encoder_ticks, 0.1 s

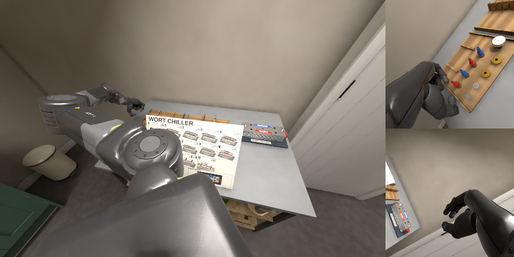R joints 102 45 -69 97 -53 45 134, 478 -30 508, 39 55 -74, -9 82 56, 14, tips 15 32 124, 24 61 126, 6 61 125, -10 40 66, -21 39 60. L joints 91 132 -112 56 139 -51 -65, -45 809 123, 0 0 -100, -86 -51 0, 17, tips 17 -24 106, 17 -69 107, 6 -43 75, -10 -40 66, -21 -39 59. Torso joints 291. Base. Head 67 44. Camera 41 78 624, 25 66 -71, 92 -39 -4
3214,2555,1261,3152,1445,2560,3577,14,15,32,124,24,61,126,6,61,125,-10,40,66,-21,39,60,3079,3544,778,2684,3634,1473,1310,17,17,-24,106,17,-69,107,6,-43,75,-10,-40,66,-21,-39,59,291,0,0,2048,2812,2553

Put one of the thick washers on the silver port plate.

3214,2555,1261,3152,1445,2560,3576,14,15,32,124,24,61,126,6,62,125,-10,41,66,-21,39,60,3031,3562,729,2782,3618,1646,1492,17,17,-24,106,17,-69,107,6,-44,74,-10,-40,67,-21,-40,59,291,0,0,2048,2812,2552
